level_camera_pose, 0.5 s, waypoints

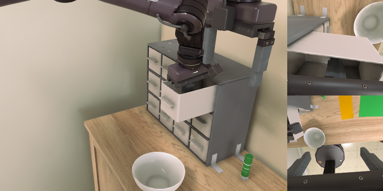R 162 192 472, 0 100 0, 48 0 -88, 110. L 126 375 680, 4 98 18, -88 12 -46, 0. Camera 613, 0 47 88, 100 -1 0
R540548368500600500548500412110 L532594420504598518412512454000

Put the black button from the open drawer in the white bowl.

L534594422514597519413521456001
